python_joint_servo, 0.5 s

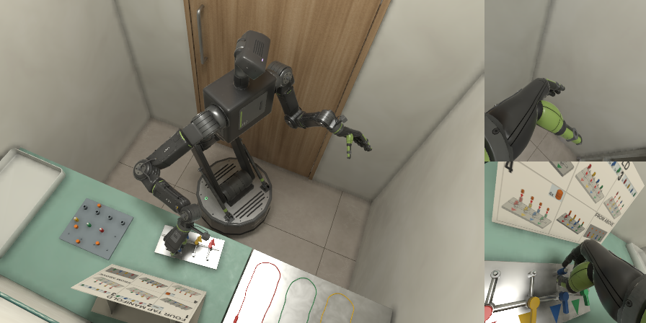R joints -29 60 34 114 29 -100 85, 294 -591 61, -1 0 -100, 7 -100 0, 11, tips 15 28 124, 15 63 125, 7 45 64, -10 43 56, -22 41 51. L joints 15 13 -3 130 -13 -87 98, 523 278 183, 82 -30 -49, -29 -95 9, 96, tips 15 12 123, 21 -106 124, 4 -106 125, -13 -107 122, -28 -104 102. Torso joints 469. Base. Camera 757 -723 1542, -35 36 -86, 68 74 3
right.servo_j([-0.509, 1.049, 0.586, 1.995, 0.503, -1.750, 1.478])
right.gripper.move(0.011)
right.move_thumb(0.015, 0.028, 0.124)
right.move_index(0.015, 0.063, 0.125)
right.move_middle(0.007, 0.045, 0.064)
right.move_ring(-0.010, 0.043, 0.056)
right.move_little(-0.022, 0.041, 0.051)
left.servo_j([0.264, 0.220, -0.047, 2.274, -0.221, -1.516, 1.708])
left.gripper.move(0.096)
left.move_thumb(0.015, 0.012, 0.123)
left.move_index(0.021, -0.106, 0.124)
left.move_middle(0.004, -0.106, 0.125)
left.move_ring(-0.013, -0.107, 0.122)
left.move_little(-0.028, -0.104, 0.102)
torso.move(0.469)
base.move(0.000, 0.000, 0.000)

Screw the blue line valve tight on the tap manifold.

right.servo_j([-0.806, 0.896, 0.950, 1.963, 0.910, -1.158, 0.417])
right.gripper.move(0.013)
right.move_thumb(0.015, 0.027, 0.124)
right.move_index(0.015, 0.067, 0.125)
right.move_middle(0.006, 0.044, 0.074)
right.move_ring(-0.010, 0.039, 0.065)
right.move_little(-0.021, 0.039, 0.057)
